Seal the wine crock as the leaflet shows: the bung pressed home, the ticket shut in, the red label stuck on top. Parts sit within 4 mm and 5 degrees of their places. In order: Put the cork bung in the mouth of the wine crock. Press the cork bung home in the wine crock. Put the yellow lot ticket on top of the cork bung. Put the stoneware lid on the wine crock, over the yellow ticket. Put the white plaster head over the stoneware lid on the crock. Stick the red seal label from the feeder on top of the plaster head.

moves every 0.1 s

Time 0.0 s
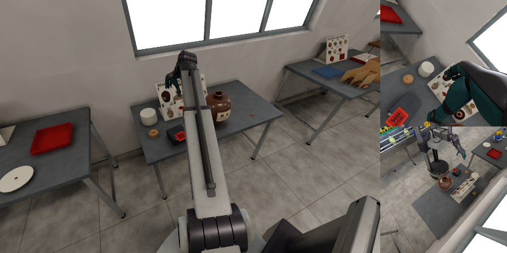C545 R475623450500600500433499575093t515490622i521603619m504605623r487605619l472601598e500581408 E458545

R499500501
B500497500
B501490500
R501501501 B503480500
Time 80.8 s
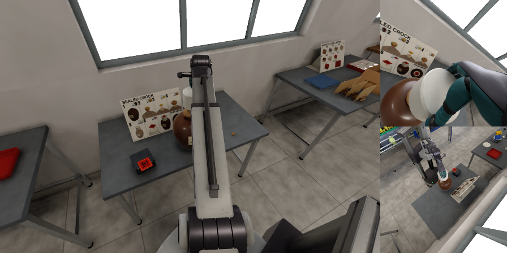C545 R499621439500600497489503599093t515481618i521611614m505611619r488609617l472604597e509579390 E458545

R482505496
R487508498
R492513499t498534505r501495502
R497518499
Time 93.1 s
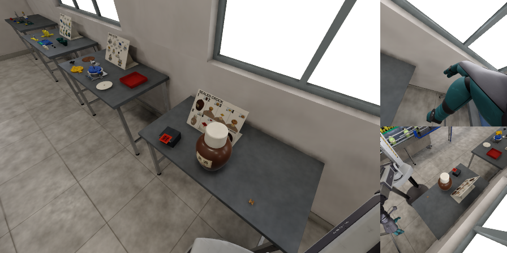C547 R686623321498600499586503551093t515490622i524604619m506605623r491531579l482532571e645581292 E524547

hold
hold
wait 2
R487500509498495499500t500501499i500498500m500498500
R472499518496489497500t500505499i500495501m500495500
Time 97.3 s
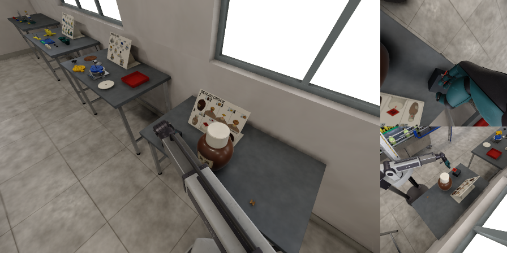C547 R474689410543549576444580479016t515532622i524563623m506563623r491531578l482532571e479638359 E524547

R463544511497478493500
R466541510497479494500
R469537509497481495500
R473532509498483495500
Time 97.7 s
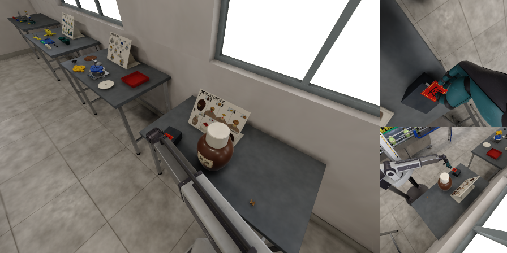C547 R457707415523549584462584461016t515532622i524563623m506563623r491531578l482532571e468653364 E524547

R479525507498487497500
R485517506498491498500
R493509503499495499500
R499503501
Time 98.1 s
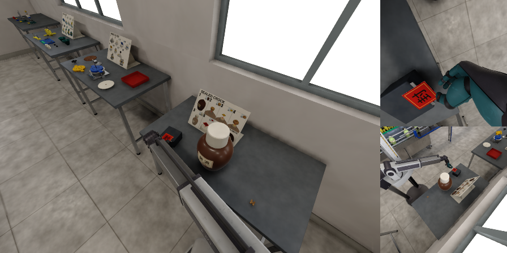C547 R449716417512550586473585455016t515532622i524563623m506563623r491531578l482532571e462660368 E524547

hold
hold
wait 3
R502499500
hold
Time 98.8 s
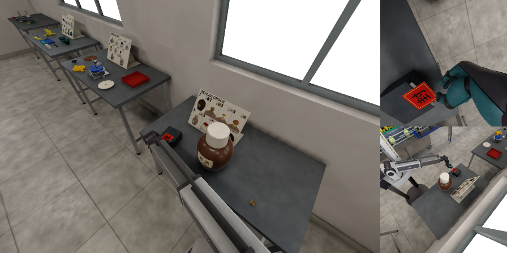C547 R449716417512550586472585455016t515532622i524563623m506563623r491531578l482532571e463660368 E524547

hold
R501499500
hold
R501500502
R501503511
R502506520
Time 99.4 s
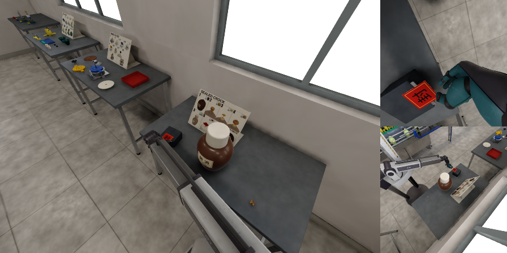C547 R449716419512550586472585455016t515532622i524563623m506563623r491531578l482532571e463661370 E524547

R503505522
R504500520
R503493511
R501489503
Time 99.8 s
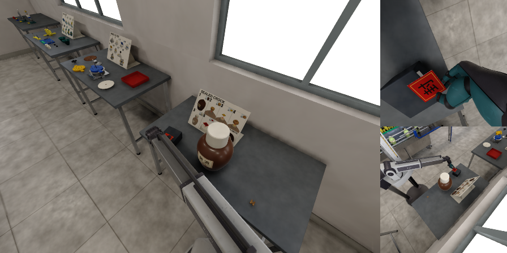C548 R453720415512550586472585455016t515532622i524563623m506563623r491531578l482532571e466664365 E524547

R500492500
R500497500500501500500
hold
hold
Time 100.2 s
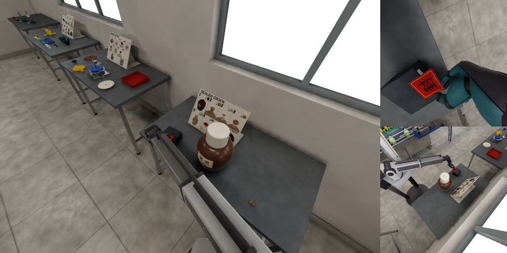C547 R450714426513550586472585455016t515532622i524563623m506563623r491531578l482532571e462659377 E524547

hold
Rt500504500i500498500m500496500
Rt500506500i500497500m500495500
Ri500497500m500495500
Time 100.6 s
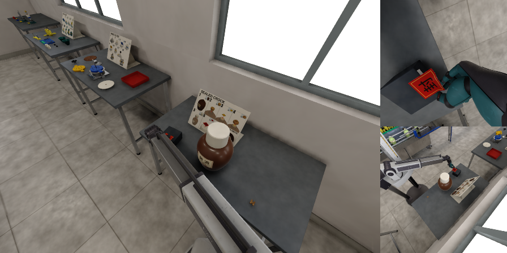C547 R450714426513550586472585455011t515535622i524561623m506560623r491531578l482532571e462659377 E524547

Rt500505500i500496499m500495500
Rt500505500i500495499m500495500
Rt500505500m500495500
Rt500504500i500499500m500496500
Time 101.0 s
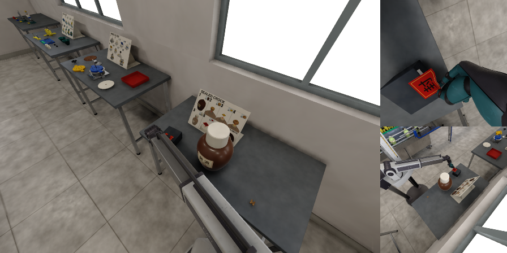C547 R450714426513550586472585455000t515540623i524556622m506554623r491531578l482532571e462659377 E524547

Rt500500499i500497499
Rt500505498i499498500m500497499
Rt501513494i499495498m499493496r500499497l501500498
Rt502521491i498492498m499490495r500499496l502499496
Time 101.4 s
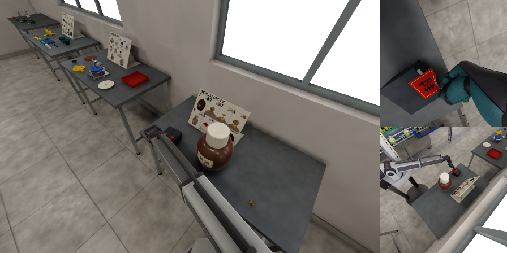C547 R450714426513550586472585455000t515541622i524554621m506553624r491531578l482532570e462659377 E524547

Rt503522490i498491497m499488494r500499496
Rt502521490m499489494r500499496l502499496
Rr500499496l501499496
Rr500499496l501499496
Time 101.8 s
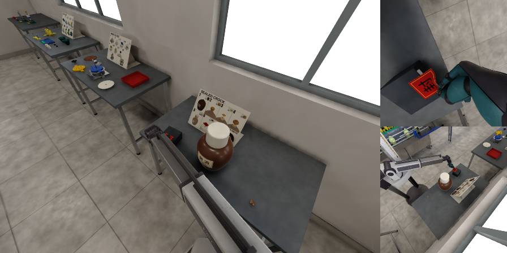C547 R450715426513550586472585455000t516542622i523553621m505552623r492530573l483530564e462659377 E524547

Rr500499496l501499496
Rr500499496l501500497
R501498501t503524488i498490496m500488494r500499496
R501495501t503524487m500488493r500499496l500501498
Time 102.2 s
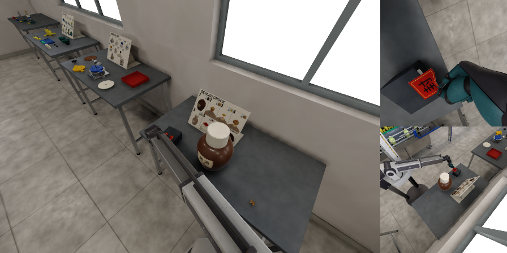C547 R450714426513550586472585455000t516542622i524553621m505552623r492528569l484530560e462659377 E524547

R501493501i497489496r500499496
R502493501t502524487r500500496l500501499
R502493501
R501493501
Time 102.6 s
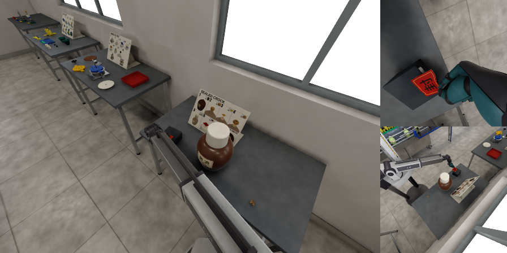C547 R450711427513550586472585455000t515543622i523553621m504552622r492528566l483531557e463656377 E524547

R501495501
hold
R501499500
hold
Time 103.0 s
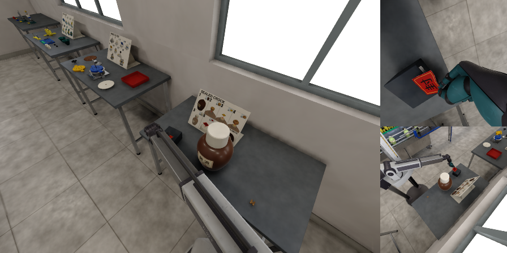C547 R450710427513550586472585455000t515543622i523553621m504552622r492528566l483531557e463655377 E524547

hold
hold
R502491501
R502482500
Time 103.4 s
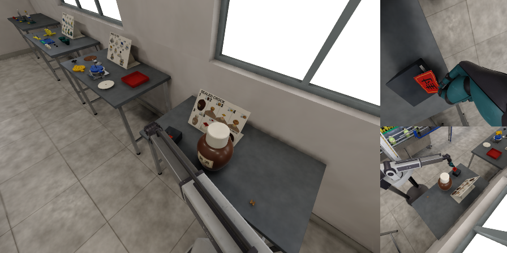C548 R453711415513550586472585455000t515543622i523553621m504552622r492528566l483531557e465657365 E524547

R503473500
R507466499
R517461496500501500500
R527456494499502501500t502523488r500501498l501500500
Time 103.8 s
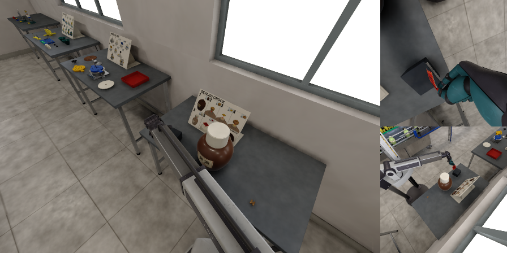C548 R458695414513550586472585455000t515543622i523553621m504552622r492528566l483531557e469645364 E524547

R531455493499503501500
R533456494500503501500
R533457494500503501500
R533457493499503500500
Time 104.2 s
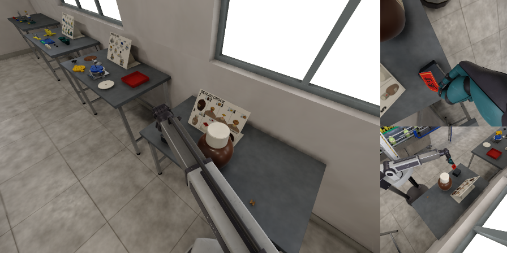C547 R470672422516551584468584455000t514543622i522553621m504552622r492529565l484531557e479624372 E524547

R534457492499503500500
R535458492
R536459492500503501500
R538461491
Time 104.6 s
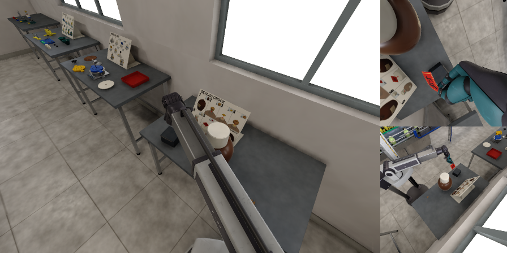C547 R485653418518552583465583456000t514543622i522553621m504552622r492529565l484531557e492608368 E524547

R540464489499503500500
R542467488499503500500
R543470487500503500500
R545474484500503501500
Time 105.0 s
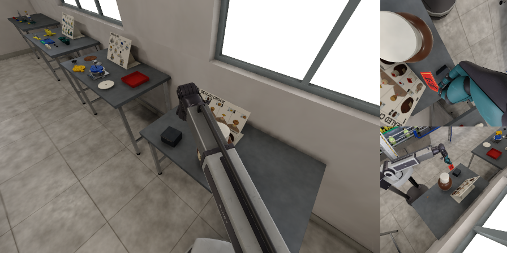C547 R504639412521553582463582457000t514543622i522553621m504552622r492529565l484531557e507595362 E524547

R547480482499503501500
R549487480499503500500t501523488i498488495r499500498
R549495477499503500500
R547503476499503501500
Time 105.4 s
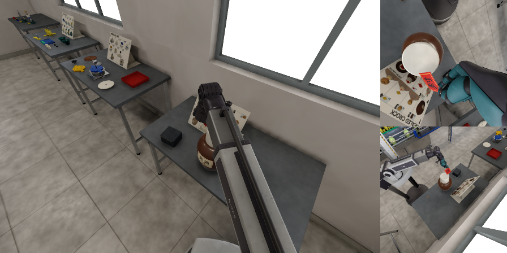C547 R524634402523554581460581457000t514543622i523553621m504552623r492529565l483531557e525590352 E524547

R536510479497503502500
R523516484495502504500
R510517491492501506500
R501516495489501509500
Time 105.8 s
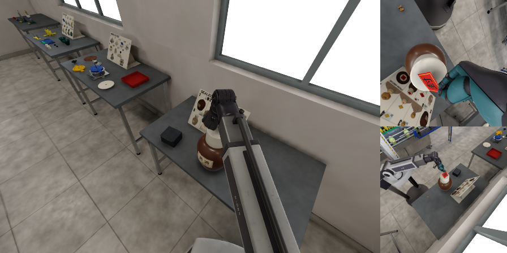C547 R532641395520563575453573451000t514543622i523553621m504552623r492529565l483531557e536594348 E524547

R499512499487500511500
R501508501486500512500
R501506502486500512500
R502505502486500512500
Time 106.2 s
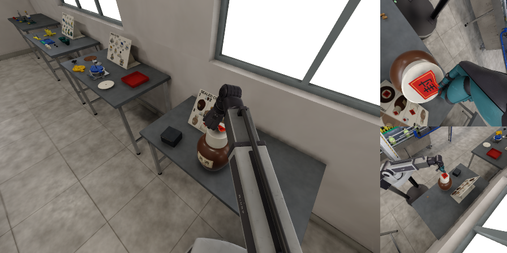C547 R531646395507580560442552438000t514543622i523553621m504552623r492529565l483531557e542595358 E524547

R502505502488500510500
R501504502491500508500
R501502501
R502500500498500501500t500522488
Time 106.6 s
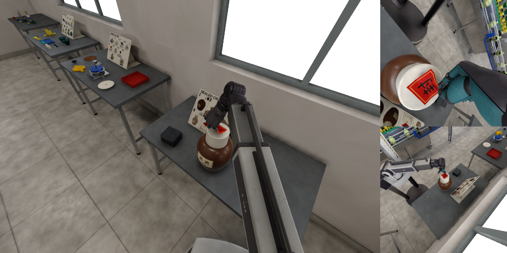C547 R531647395500586551438539433000t514543622i523553621m504552623r492529565l483531557e547597365 E524547

hold
R501500501
hold
hold
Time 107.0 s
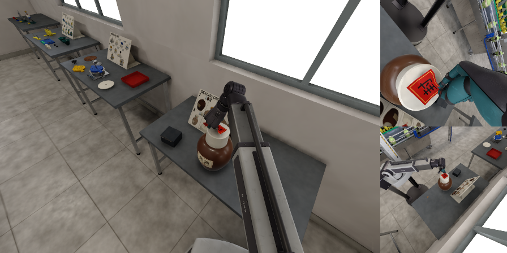C547 R531647395500586550438539432000t514542622i523553621m504552622r492529565l483531557e548597366 E524547

hold
R502502500500496501500
R502505499500493501500
R502506500
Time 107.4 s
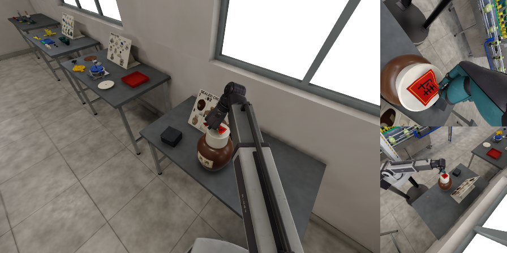C547 R531649395496586550442539429000t514542622i523553621m504552622r492529565l483531557e548598366 E524547

R501505500
R501503500
hold
hold
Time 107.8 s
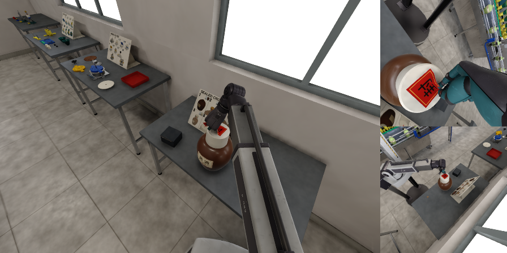C547 R531650395496586550442539429000t514542622i523553621m504552622r492529565l483531557e548599366 E524547

hold
R501500500500499500500
hold
hold
hold
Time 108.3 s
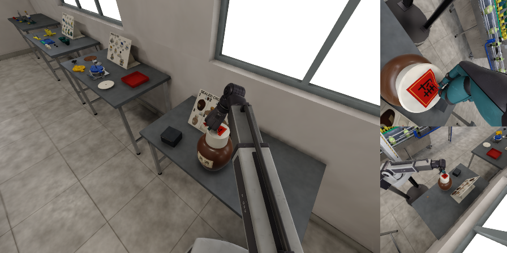C547 R531650395496586550442539428000t514542622i523553621m504552622r492529565l483531557e548599366 E524547

R501502501
R501503501
R502502500
R502502500
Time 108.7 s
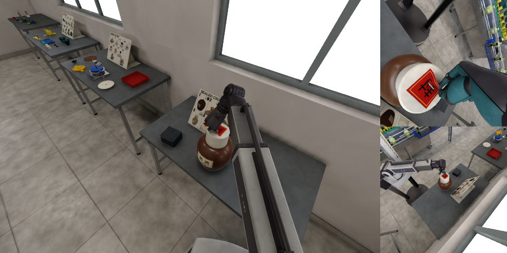C547 R531651395496586550442539428000t513542622i523552620m504552622r492529565l483531557e548600366 E524547

R502503500
hold
Rt501522489i498488495
hold
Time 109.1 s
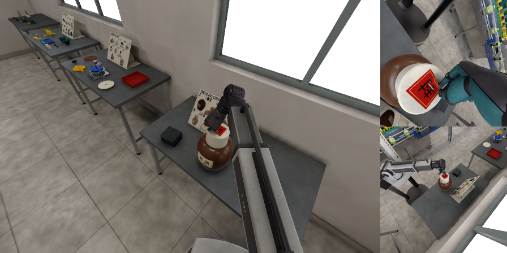C547 R531651395495586550442539428000t513542621i523552620m504552622r492529565l483531557e548600366 E524547

hold
R503500501t501521490m501489494
R503499501t500515494i497492497m501491496
R502499501t500505498i499497499m501497499r500500499l500500501
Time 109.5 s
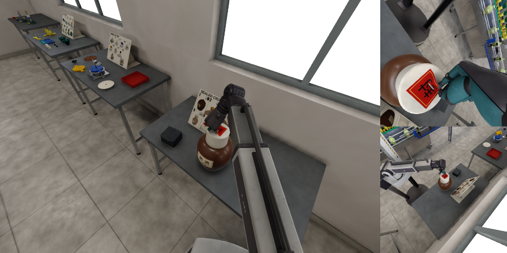C547 R531651395496586550442539428000t513542622i524553621m504552623r492529565l483531557e548599366 E524547

Rt500499500i501500500m500500499r500500499l499500500
Ri501500500m499500500r499500500l501500500
Ri500501500m499501499r499500500l501500500
Rt499500500m500501500r501500500
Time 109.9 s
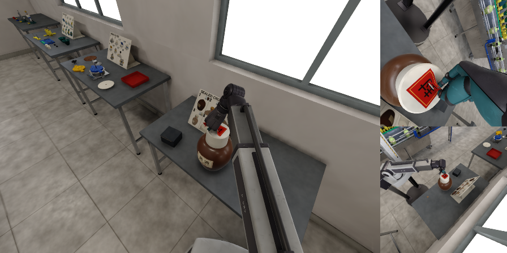C547 R531651395496586550442539428000t514540622i524553621m503553623r492528565l483531556e548599366 E524547

Rt499498500i500503501m500503500r501500500
Rt500498499i500503501
Ri500503501
Ri500503501
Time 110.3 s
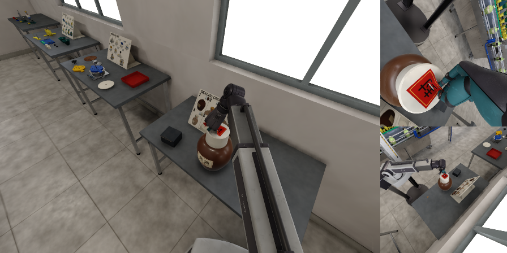C547 R531651395496586550442539428003t513538621i524555621m504556623r493529565l483531556e548599366 E524547

hold
hold
Rt500501500
hold
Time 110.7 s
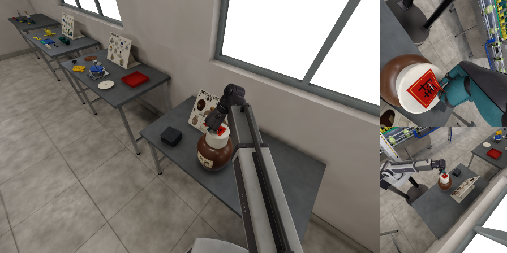C547 R531651395496586550442539428003t513538621i524556622m504556623r493529565l483531556e548599366 E524547

hold
R501498500i501501500
R501496500
R500494499i500499500
